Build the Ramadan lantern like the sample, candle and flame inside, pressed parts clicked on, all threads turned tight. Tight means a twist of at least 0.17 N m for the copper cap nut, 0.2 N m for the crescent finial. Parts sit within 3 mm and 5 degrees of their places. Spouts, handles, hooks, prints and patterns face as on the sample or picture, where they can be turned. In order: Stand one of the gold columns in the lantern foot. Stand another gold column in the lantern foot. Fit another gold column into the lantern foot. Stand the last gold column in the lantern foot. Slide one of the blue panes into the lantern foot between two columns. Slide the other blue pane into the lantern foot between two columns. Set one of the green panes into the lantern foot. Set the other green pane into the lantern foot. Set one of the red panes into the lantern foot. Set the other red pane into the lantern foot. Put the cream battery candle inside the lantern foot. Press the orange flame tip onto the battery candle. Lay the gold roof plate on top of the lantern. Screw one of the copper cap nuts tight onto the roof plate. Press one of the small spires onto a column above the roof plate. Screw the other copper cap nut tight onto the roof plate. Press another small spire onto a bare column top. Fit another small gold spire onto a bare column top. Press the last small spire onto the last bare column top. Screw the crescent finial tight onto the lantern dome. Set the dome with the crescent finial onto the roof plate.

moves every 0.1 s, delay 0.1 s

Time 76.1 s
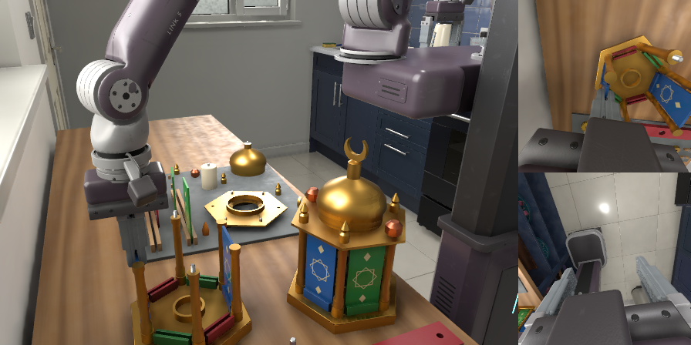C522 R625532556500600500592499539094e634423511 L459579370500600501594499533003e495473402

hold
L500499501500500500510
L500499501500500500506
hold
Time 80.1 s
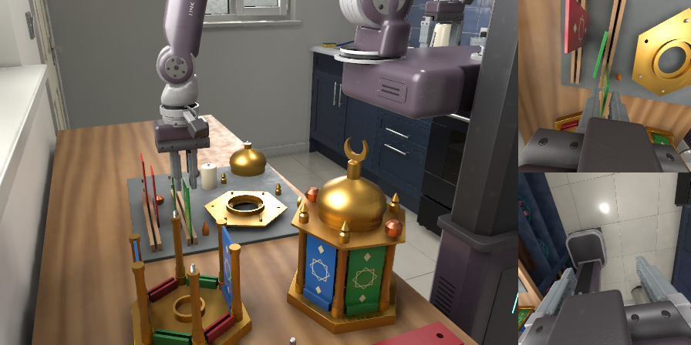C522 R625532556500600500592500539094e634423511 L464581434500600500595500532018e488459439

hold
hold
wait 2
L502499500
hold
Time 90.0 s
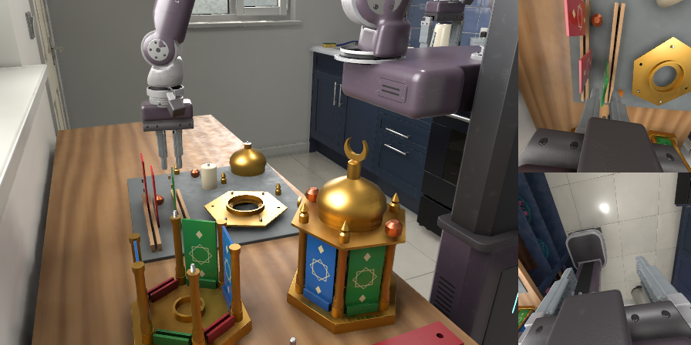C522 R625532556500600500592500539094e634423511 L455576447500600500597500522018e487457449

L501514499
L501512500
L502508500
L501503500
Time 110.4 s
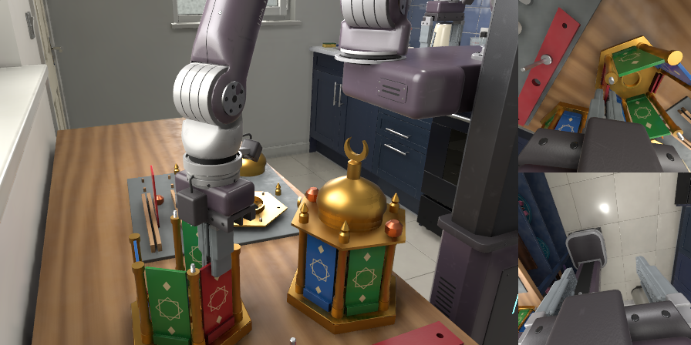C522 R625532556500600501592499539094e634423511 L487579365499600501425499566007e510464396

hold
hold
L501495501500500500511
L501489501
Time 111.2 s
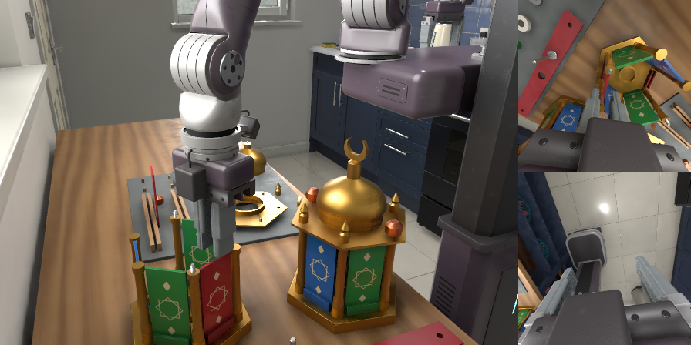C522 R625532556500600501592499539094e634423511 L486570366499600500422499562018e511458399

L482487538500485500500
L478495546500485500500
L477499548500485500500
L477500548501485501500
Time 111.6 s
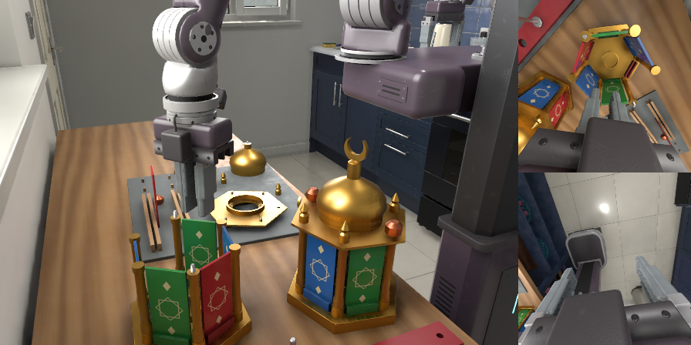C522 R625532556500600501592499539094e634423511 L479566380500600499411501546018e507452409

L478500549501485501500
L478499549501485501500
L478499548501485500500
L477500549501485500500
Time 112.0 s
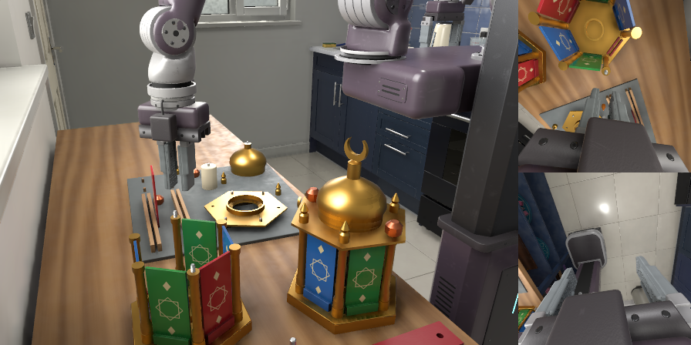C522 R625532556500600501592499539094e634423511 L467566403500600499403500522018e501450421

L477501548501485501500
L477501548501485501500
L478504548501485501500
L478507548501485501500
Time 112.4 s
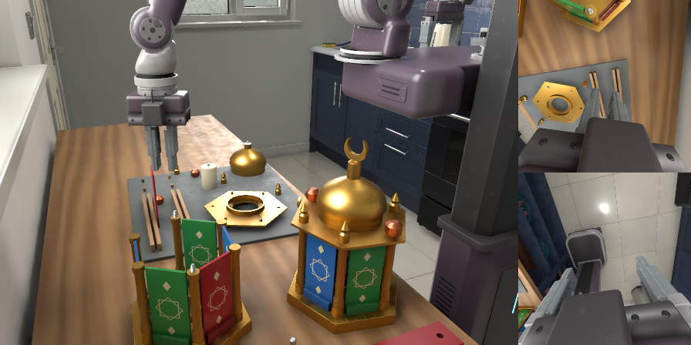C522 R625532556500600501592499539094e634423511 L457566423501600499400501500018e494451433

L478511546501485501500
L480514543501486501500
L483515537501488501500
L487514529501490501500
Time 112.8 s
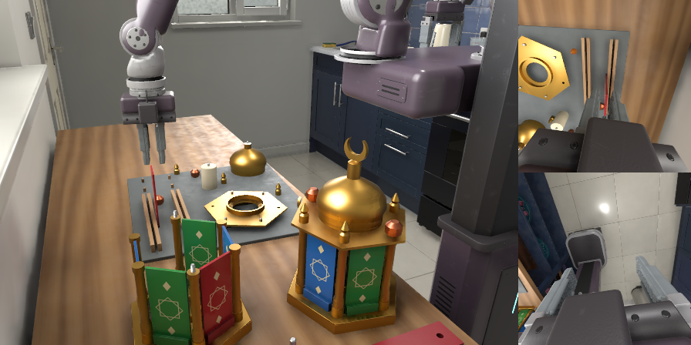C522 R625532556500600500592499539094e634423511 L448571442501600499402500479018e488456445

L491510520501493501500
L495506511501496501500
L499502505
hold
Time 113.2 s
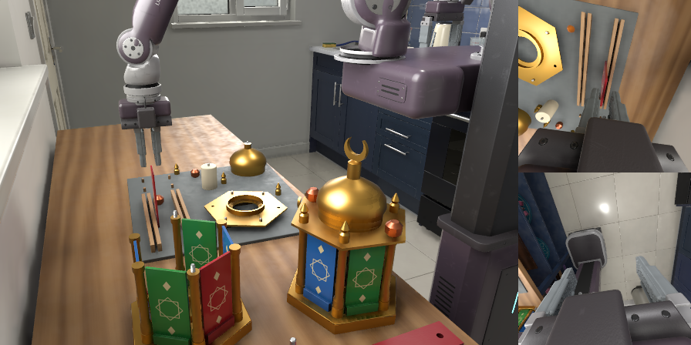C522 R625532556500600500592499539094e634423511 L444576449500600500405500470018e484461450

L501499500500500500500
hold
hold
hold
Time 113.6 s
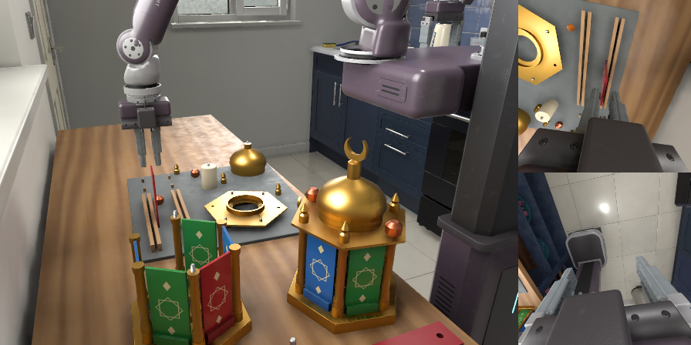C522 R625532556500600500592499539094e634423511 L444576449500600500405500470018e484462450

hold
L502499499
L502499498
hold
hold
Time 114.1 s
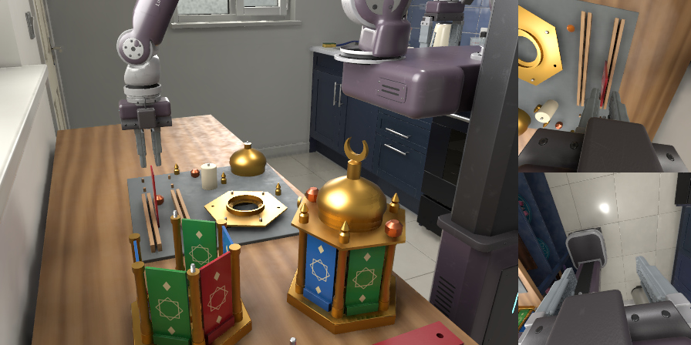C522 R625532556500600500592499539094e634423511 L444576449500600500405500470018e484462450

hold
L502501501
L502505501
L502510501
L501513501500499500500
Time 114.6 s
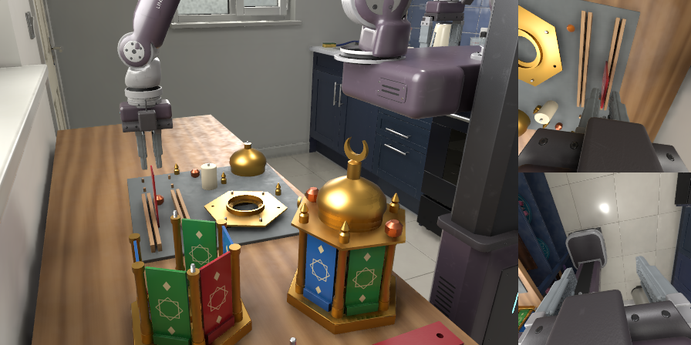C522 R625532556500600500592500539094e634423511 L444577449500600500405500470018e484463450

L501511500
L501507500
L501503500
hold
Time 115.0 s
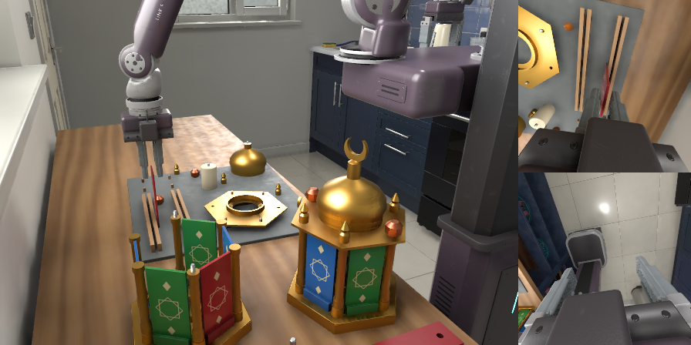C522 R625532556500600500592499539094e634423511 L444582449501600500405500469018e482466450

hold
hold
L501499500500500500482
hold
hold
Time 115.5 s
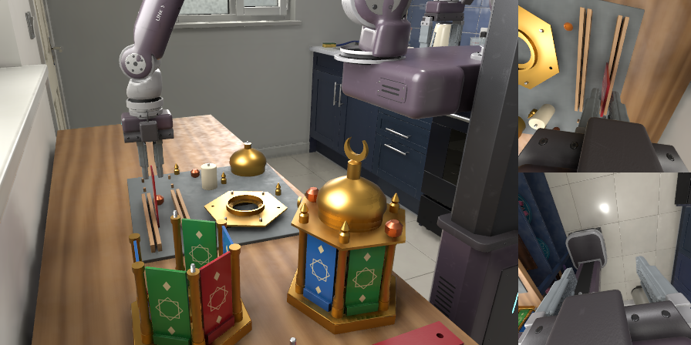C522 R625532556500600500592499539094e634423511 L444582450500600500405500469018e482467450

hold
L501496499
L501491499
L501483500500502501500
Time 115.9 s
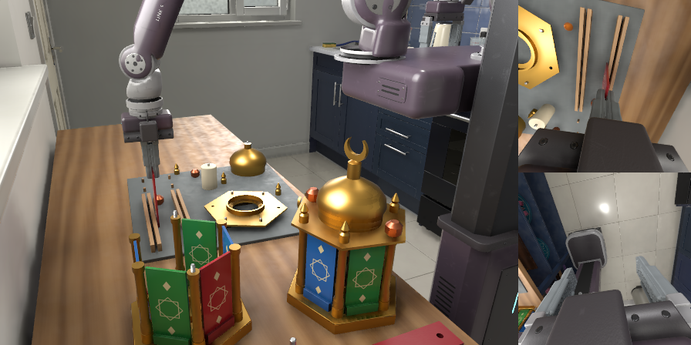C522 R625532556500600500592499539094e634423511 L444582449501600500405500469003e482467450

L502473500500505501500
L503470491500511500500
L506474475500519499500
L508483460500524499500
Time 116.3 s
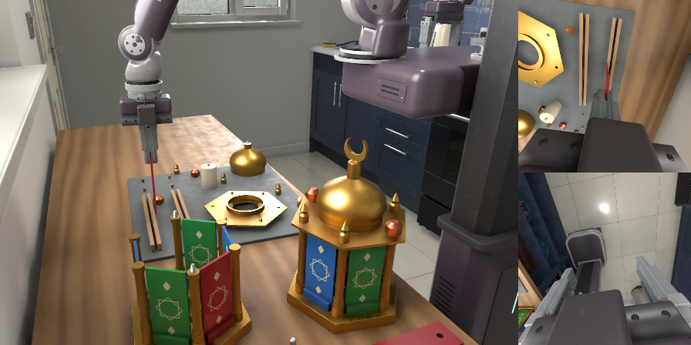C522 R625532556500600500592499539094e634423511 L444572448499600500403499478003e486459450

L510492450500525500500
L510498446500524500500
L511499446499524500500
L511499446499524500500
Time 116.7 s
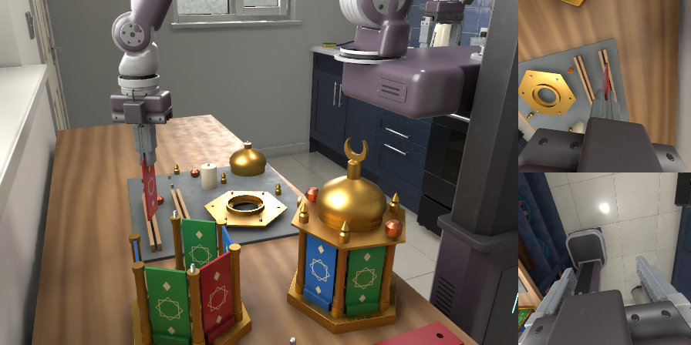C522 R625532556500600500592500539094e634423511 L448568432500600501400499509003e489455438

L511499446499524500500
L511500446499524500500
L511500448498523500500
L512502453498519500500
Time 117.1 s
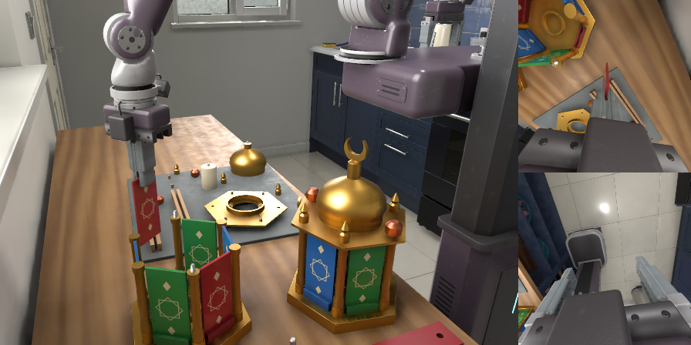C522 R625532556500600500592500539094e634423511 L453568406500600501412499548003e492457424

L515507463499513499500
L514509474499507500500
L511508485499503500500
L507504494
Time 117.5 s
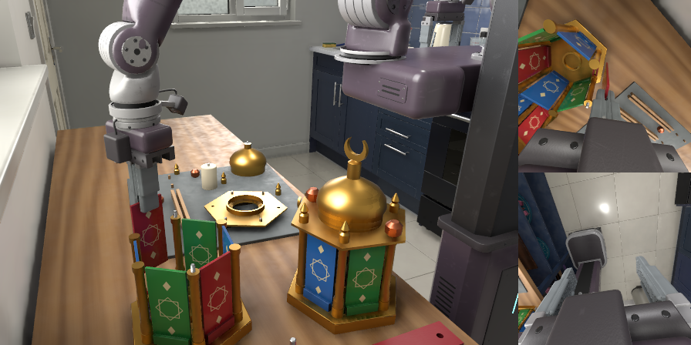C522 R625532556500600500592500539094e634423511 L458571390500600501424499565003e495460414

hold
hold
hold
hold
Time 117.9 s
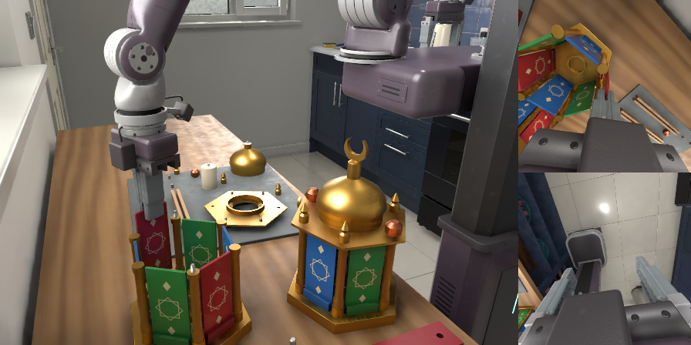C522 R625532556500600500592500539094e634423511 L460572388500600500424500566003e496461413

hold
L500499501
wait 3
L502499499
L504500498
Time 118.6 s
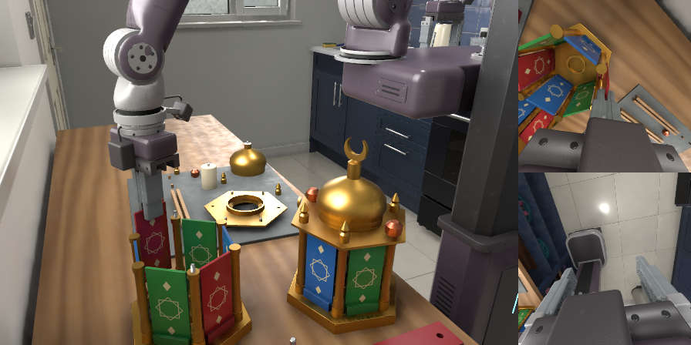C522 R625532556500600500592499539094e634423511 L460572388500600500424500566003e496461413

L505501497
L504502497
L503502497
L503503498
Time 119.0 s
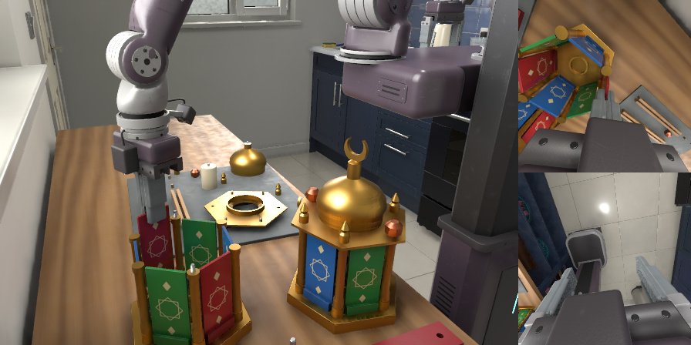C522 R625532556500600500592500539094e634423511 L461573387500600500424500565003e496461412

L503504499
L502505499
L501504500
L501504501
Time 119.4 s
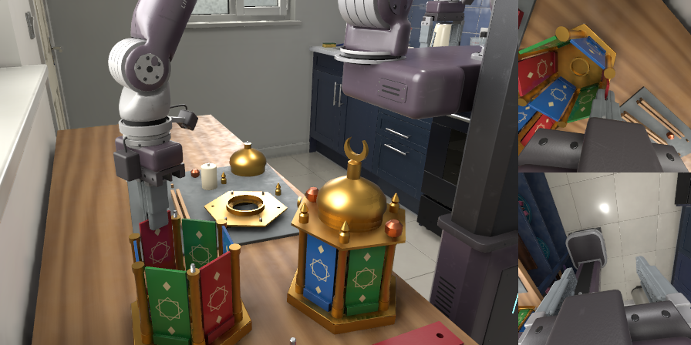C522 R625532556500600500592500539094e634423511 L462575386500600500424500566003e496463411

L501505501
L501505500
L501505500
L501505501
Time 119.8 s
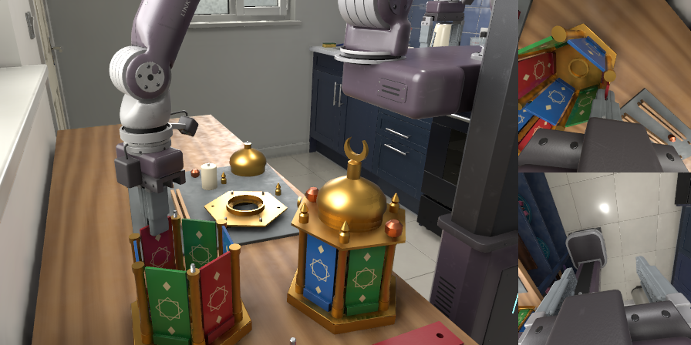C522 R625532556500600500592500539094e634423511 L462578386500600500424500566003e495464411

L501504501
L500504500
L501503500
L501499500
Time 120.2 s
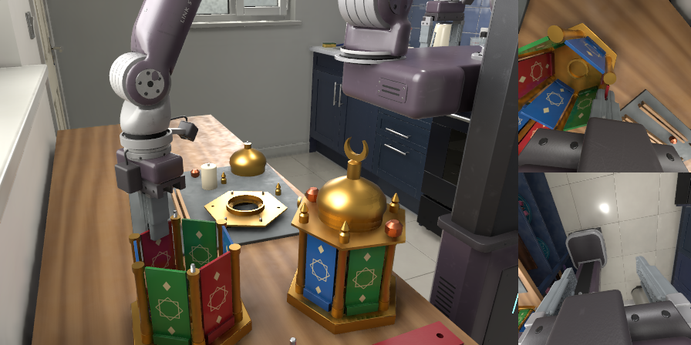C522 R625532556500600500592500539094e634423511 L462579386500600500424500566003e495466411

hold
hold
L501499501
L501499501
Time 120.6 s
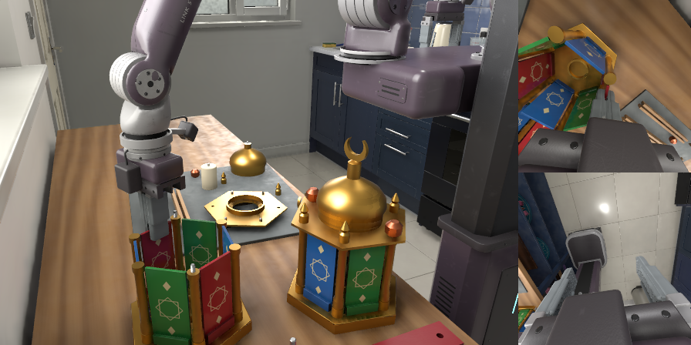C522 R625532556500600501592499539094e634423511 L462579386500600500424500565003e495466411

hold
L501499501500500500510
L501499501500500500506
hold
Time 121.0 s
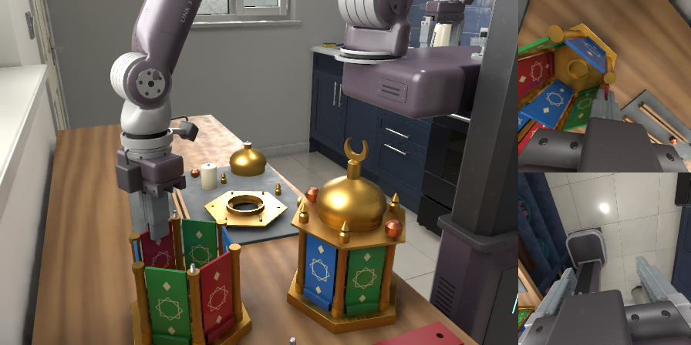C522 R625532556500600500592499539094e634423511 L462579386500600500424500565010e495466411

L501499500
hold
hold
hold
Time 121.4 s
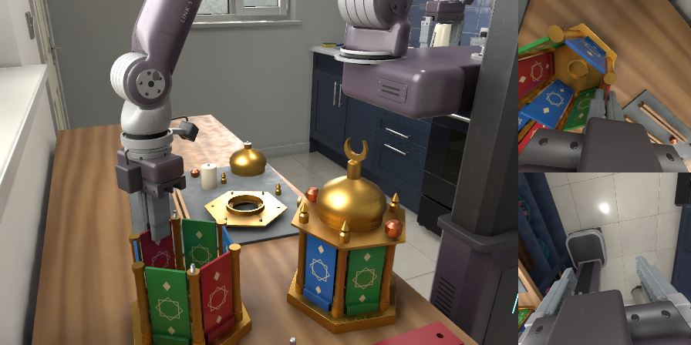C522 R625532556500600500592500539094e634423511 L462579386500600500424500565007e495466411

hold
hold
L501494501500500500540
L502489501500500500540
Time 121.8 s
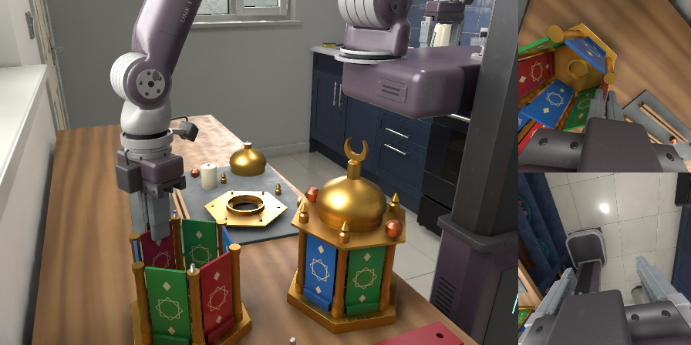C522 R625532556500600500592499539094e634423511 L462579386500600500424500565008e495466411

L507483505500500500532
L513479511
L521481522
L525486534500499500500
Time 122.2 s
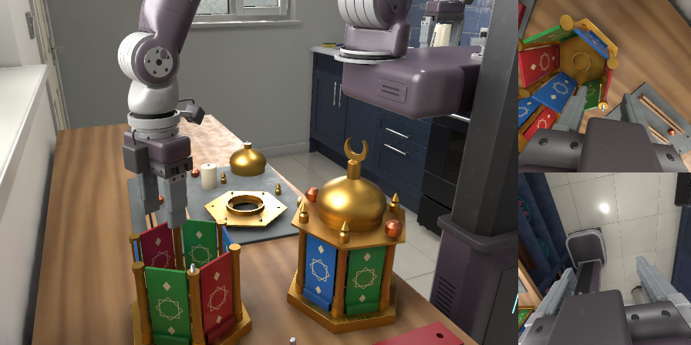C522 R625532556500600501592499539094e634423511 L464573388500600500424500565054e498459413

L515492545
L502496552
L495499554501499499500
L493500554
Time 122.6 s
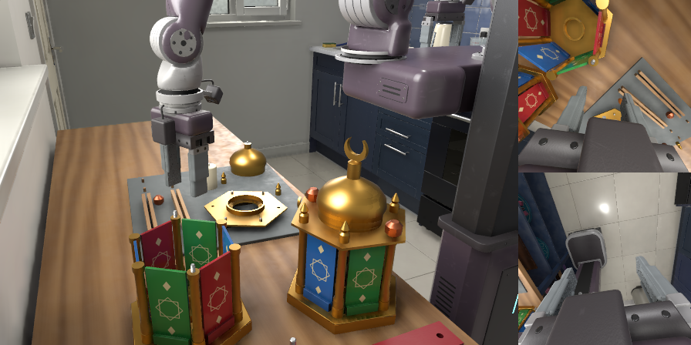C522 R625532556500600501592499539094e634423511 L470569409500600499424501565054e499451423

L494500554
L494501555
L496503554501499501500
L497506554
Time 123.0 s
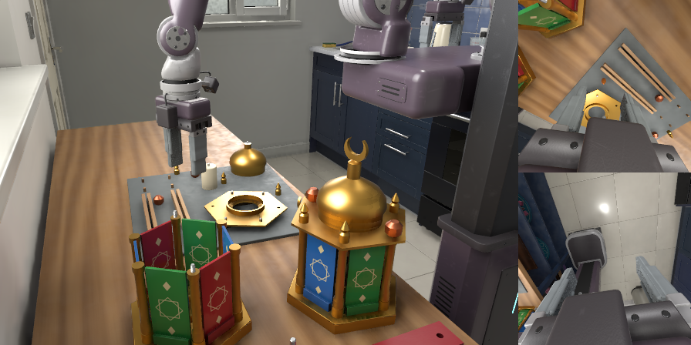C522 R625532556500600501592499539094e634423511 L466570432500600499423501564054e496450437

L499510554
L501513553
L503515553502499500500
L503517552
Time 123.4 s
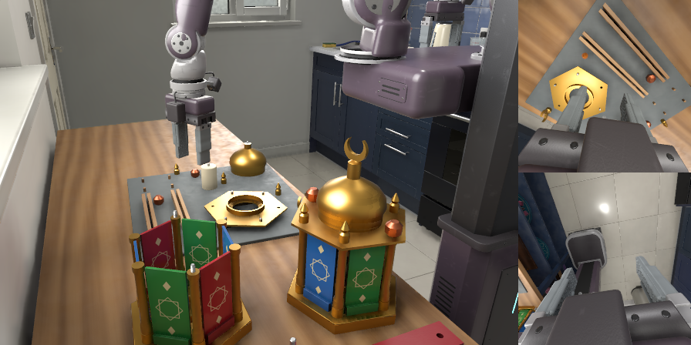C522 R625532556500600500592499539094e634423511 L465574451500600499423501563054e493452452

L504518552501499500500
L504518551
L505518551
L505517548
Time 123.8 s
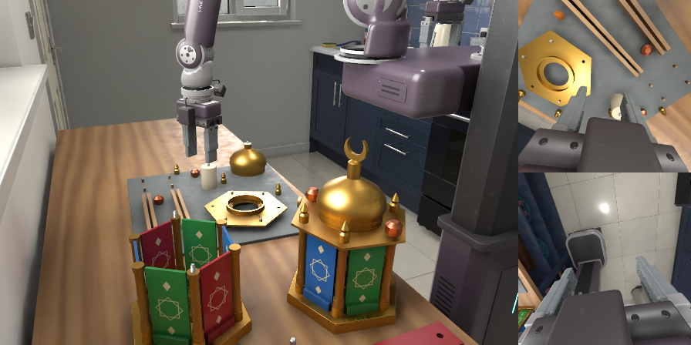C522 R625532556500600500592499539094e634423511 L466582476500600499422501562054e491459467

L504514542501499500500
L503511534
L503508523
L502505513
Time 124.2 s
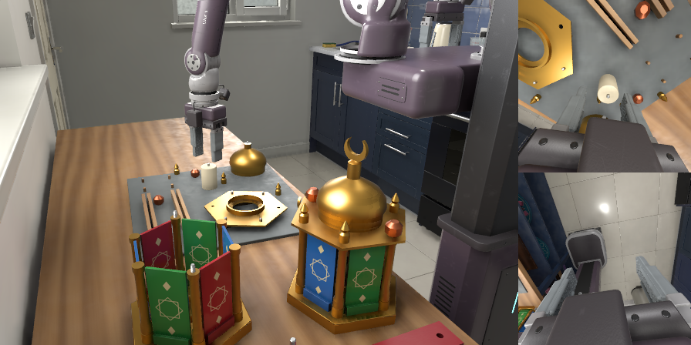C522 R625532556500600500592499539094e634423511 L467588492500600499421501561054e491466480

L501501507
hold
hold
hold
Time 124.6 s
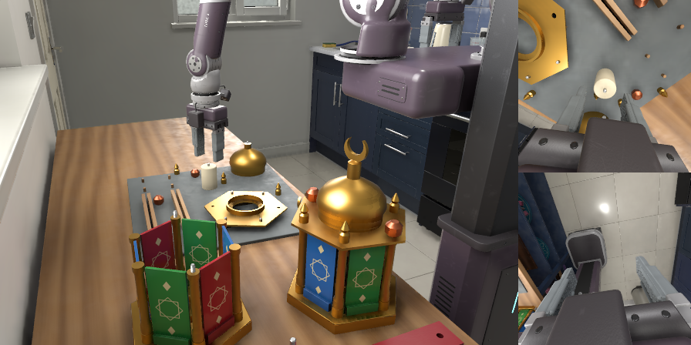C522 R625532556500600500592500539094e634423511 L467589495500600499421501561054e492468483

hold
hold
L501499498
hold
hold
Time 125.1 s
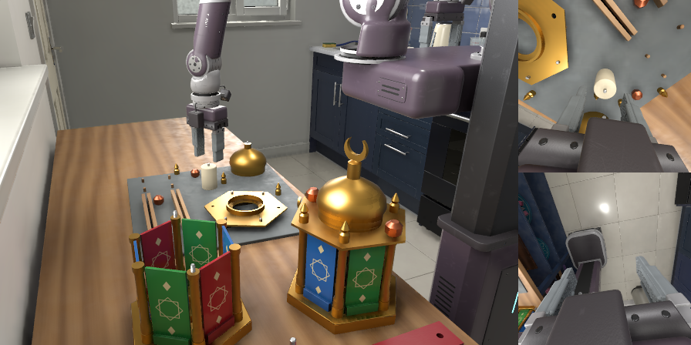C522 R625532556500600500592500539094e634423511 L467589495500600500421501561054e492468482

hold
L501503499
L501509499
L500515499
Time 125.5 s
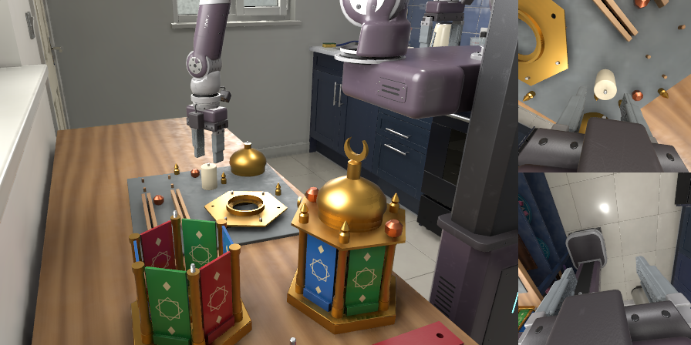C522 R625532556500600500592500539094e634423511 L468591494500600500421501561054e491468482

L500519499
L501517499
L501510500501500501500
L501504499
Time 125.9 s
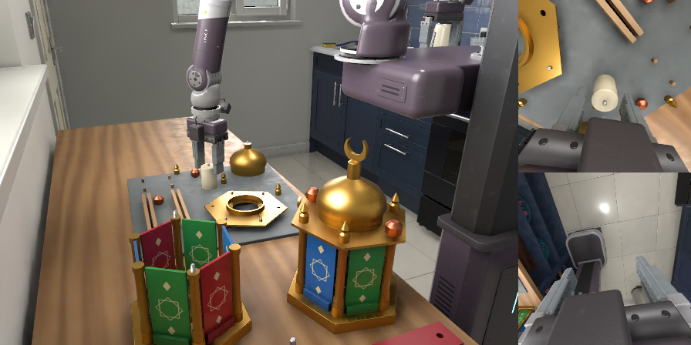C522 R625532556500600500592500539094e634423511 L467598494501600500421501561054e489475483

hold
hold
L501499500
hold
hold
